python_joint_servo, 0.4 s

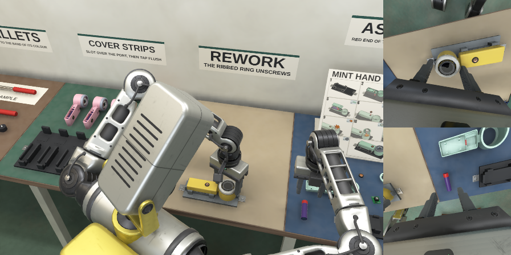R joints 96 46 -86 89 -86 99 -161, 489 -238 105, 0 0 -100, 42 -91 0, 50. L joints 124 4 -124 97 -54 60 73, 392 -15 58, 0 0 -100, 0 100 0, 65. Torso joints 286. Base. Camera -225 -417 1004, 55 48 -69, 63 -78 -4
right.servo_j([1.683, 0.797, -1.493, 1.555, -1.493, 1.728, -2.808])
right.gripper.move(0.050)
left.servo_j([2.173, 0.064, -2.159, 1.699, -0.951, 1.055, 1.281])
left.gripper.move(0.065)
torso.move(0.286)
base.move(0.000, 0.000, 0.000)

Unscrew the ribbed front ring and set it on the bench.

left.gripper.move(0.051)
